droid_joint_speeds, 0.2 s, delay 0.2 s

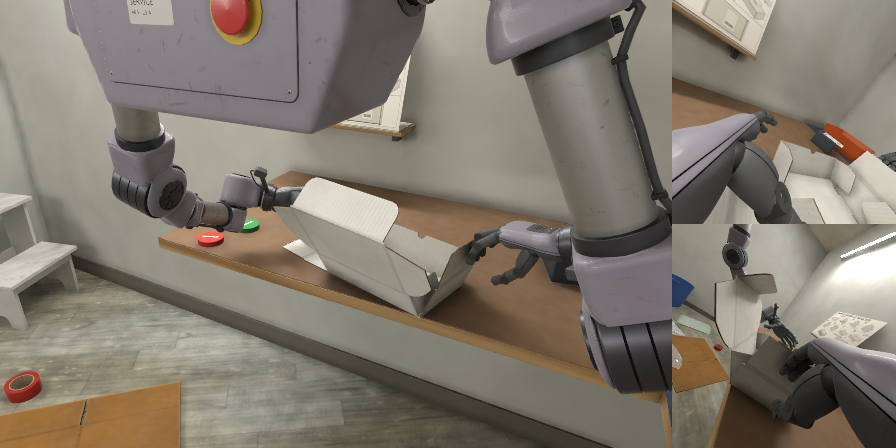R joints -8 28 84 -86 71 84, 372 -212 930, 13 42 -90, 27 86 44, 38, tips 15 34 124, 24 87 126, 5 87 125, -14 87 122, -37 88 109. L joints 7 15 53 -78 68 139, 464 161 921, -17 -92 -36, -98 21 -8, 96, tips 16 38 107, 29 -132 104, 5 -134 105, -19 -133 102, -45 -125 82. Torso joints 587. Base. Camera -383 -290 1350, 81 42 -42, 46 -89 2

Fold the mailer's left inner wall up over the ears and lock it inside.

[0.00, 0.00, 0.00, 0.00, 0.00, 0.00, 0.60, 0.000, 0.000, 0.000, 0.000, 0.000, 0.000, 0.000, 0.000, 0.000, 0.000, 0.000, 0.000, 0.000, 0.000, 0.000, -0.22, -0.25, 0.22, -0.10, -0.35, 0.31, 0.00, 0.000, 0.000, 0.000, 0.000, 0.000, 0.000, 0.000, 0.000, 0.000, 0.000, 0.000, 0.000, 0.000, 0.000, 0.000, 0.000, 0.000, 0.000, 0.00]
